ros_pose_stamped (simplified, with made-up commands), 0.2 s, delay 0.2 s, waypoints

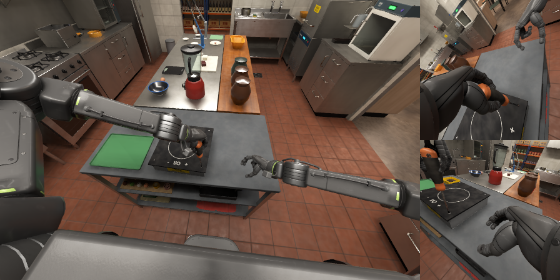R 416 -117 173, -10 51 -85, 98 21 1, 44, tips 13 11 105, 20 68 105, 6 68 105, -8 34 55, -18 33 50. L 451 85 251, -1 1 -100, -75 66 2, 25, tips 12 -19 104, 20 -56 105, 4 -57 105, -9 -36 47, -18 -35 43. Base. Head 6 52. Camera 128 8 722, 62 6 -78, 10 -99 0
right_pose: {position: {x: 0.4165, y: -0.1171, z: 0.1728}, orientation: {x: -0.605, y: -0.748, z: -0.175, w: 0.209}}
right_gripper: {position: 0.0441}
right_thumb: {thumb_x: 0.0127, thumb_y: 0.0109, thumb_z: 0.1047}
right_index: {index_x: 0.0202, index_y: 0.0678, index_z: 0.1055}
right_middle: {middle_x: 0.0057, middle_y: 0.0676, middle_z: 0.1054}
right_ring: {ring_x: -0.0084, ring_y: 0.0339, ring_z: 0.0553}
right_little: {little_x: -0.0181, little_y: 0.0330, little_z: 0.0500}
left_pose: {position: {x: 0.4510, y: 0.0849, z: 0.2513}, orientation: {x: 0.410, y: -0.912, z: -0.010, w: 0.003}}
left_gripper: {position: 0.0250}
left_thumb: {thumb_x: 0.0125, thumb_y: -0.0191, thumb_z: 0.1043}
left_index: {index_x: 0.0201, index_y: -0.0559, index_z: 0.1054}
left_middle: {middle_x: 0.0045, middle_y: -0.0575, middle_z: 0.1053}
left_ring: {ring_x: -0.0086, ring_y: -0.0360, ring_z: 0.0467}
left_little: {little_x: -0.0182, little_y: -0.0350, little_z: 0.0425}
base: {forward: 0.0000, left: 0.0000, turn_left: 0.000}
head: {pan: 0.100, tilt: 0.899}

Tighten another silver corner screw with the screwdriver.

right_pose: {position: {x: 0.4170, y: -0.1175, z: 0.1725}, orientation: {x: -0.606, y: -0.747, z: -0.174, w: 0.212}}
right_gripper: {position: 0.0448}
right_thumb: {thumb_x: 0.0120, thumb_y: 0.0108, thumb_z: 0.1048}
right_ring: {ring_x: -0.0085, ring_y: 0.0339, ring_z: 0.0545}
right_little: {little_x: -0.0179, little_y: 0.0330, little_z: 0.0501}
left_pose: {position: {x: 0.4548, y: 0.0843, z: 0.2504}, orientation: {x: 0.155, y: -0.988, z: -0.003, w: 0.001}}
left_gripper: {position: 0.0109}
left_thumb: {thumb_x: 0.0134, thumb_y: -0.0388, thumb_z: 0.0989}
left_index: {index_x: 0.0192, index_y: -0.0470, index_z: 0.1022}
left_middle: {middle_x: 0.0043, middle_y: -0.0468, middle_z: 0.1018}
left_ring: {ring_x: -0.0087, ring_y: -0.0361, ring_z: 0.0465}
left_little: {little_x: -0.0176, little_y: -0.0340, little_z: 0.0433}
base: {forward: 0.0006, left: 0.0001, turn_left: 0.000}
